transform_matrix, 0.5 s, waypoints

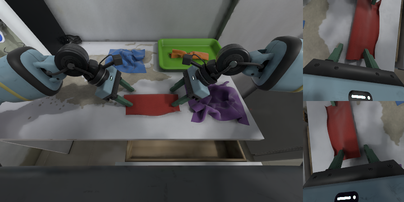R 482 -92 143, -1 59 -81, 100 1 -1, 62. L 482 85 143, -1 -59 -81, -100 0 1, 62. Base. Head 0 57. Camera 234 0 496, 54 0 -84, 0 -100 0
right matrix: 0.004 1.000 -0.014 0.482 0.807 0.005 0.591 -0.092 0.591 -0.013 -0.807 0.143; gripper: 0.062
left matrix: 0.006 -1.000 -0.007 0.482 -0.809 -0.001 -0.587 0.085 0.587 0.009 -0.809 0.143; gripper: 0.062
base: 0.000 0.000 0.000
head: -0.002 1.001

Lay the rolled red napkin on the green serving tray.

right matrix: 0.004 1.000 -0.014 0.482 0.807 0.005 0.590 -0.092 0.590 -0.013 -0.807 0.141; gripper: 0.059
left matrix: 0.006 -1.000 -0.006 0.482 -0.809 -0.001 -0.588 0.085 0.588 0.008 -0.809 0.142; gripper: 0.059
head: -0.004 0.999
